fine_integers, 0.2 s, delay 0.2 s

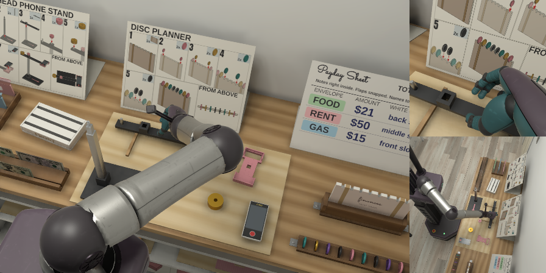R 671 60 69, -1 46 -89, 100 1 0, 34, tips 15 22 124, 23 71 126, 6 71 125, -10 40 66, -21 39 60. Base. Camera -233 -294 1359, 57 13 -81, 27 -96 3
67076,5954,6894,-19454,-19564,-4727,3410,1464,2225,12420,2342,7132,12551,646,7138,12530,-964,3995,6608,-2101,3895,5955,0,0,0

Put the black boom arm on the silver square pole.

67092,5834,6427,-19232,-19310,-5127,3445,1472,2234,12421,2340,7127,12553,644,7125,12528,-969,4009,6561,-2077,3886,5951,1,-1,0
